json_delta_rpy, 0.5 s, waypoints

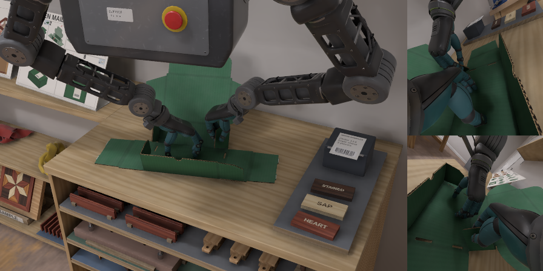R 347 -26 56, 16 0 -99, 24 97 4, 0, tips 11 41 123, 20 54 125, 5 54 125, -13 54 122. L 292 71 17, -1 -2 -100, -49 87 -1, 63, tips 15 -4 124, 21 -82 125, 5 -82 124, -12 -86 122. Base. Camera -904 -357 897, 81 24 -54, 28 -96 -2

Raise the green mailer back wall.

{"right": {"position": {"x": -16.8, "y": 8.0, "z": -38.2}, "rotation": {"roll": 2.1, "pitch": -1.5, "yaw": -6.0}, "thumb": {"thumb_x": 10.4, "thumb_y": 18.4, "thumb_z": -7.1}, "index": {"index_x": -0.4, "index_y": -15.3, "index_z": -6.5}, "middle": {"middle_x": 0.2, "middle_y": -5.7, "middle_z": -2.9}, "ring": {"ring_x": 0.6, "ring_y": -3.9, "ring_z": -1.7}}, "left": {"position": {"x": -3.9, "y": 5.4, "z": -15.0}, "rotation": {"roll": 1.0, "pitch": 0.2, "yaw": 0.2}, "grip": 0.64, "thumb": {"thumb_x": 0.0, "thumb_y": -3.9, "thumb_z": 0.4}, "index": {"index_x": -0.4, "index_y": -2.8, "index_z": -0.4}, "middle": {"middle_x": -0.4, "middle_y": -2.2, "middle_z": 0.6}, "ring": {"ring_x": 0.0, "ring_y": -0.2, "ring_z": 0.0}}, "base": {"forward": -0.1, "left": -0.1, "turn_left": 0.0}}
